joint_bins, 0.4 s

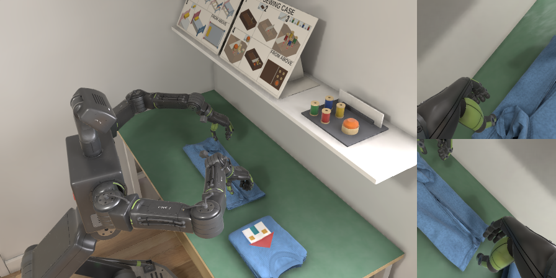R joints 98 38 -99 109 62 -62 61, 517 -85 87, 1 0 -100, 95 33 1, 37, tips 15 21 124, 21 73 125, 4 73 125, -12 73 122, -28 75 109. L joints 80 52 -74 96 64 -68 35, 575 244 97, 0 0 -100, -98 18 0, 37, tips 15 -21 124, 21 -73 125, 4 -73 126, -12 -73 122, -27 -75 109. Torso joints 302. Base. Camera 74 -1245 1239, 23 78 -59, 95 -32 -6

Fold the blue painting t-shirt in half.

123 143 129 134 141 158 76 105 128 128 128 128 128 128 128 128 128 128 128 128 128 128 128 130 96 129 110 137 127 105 103 128 129 129 128 128 128 128 128 128 128 128 128 128 128 128 128 128 128 128
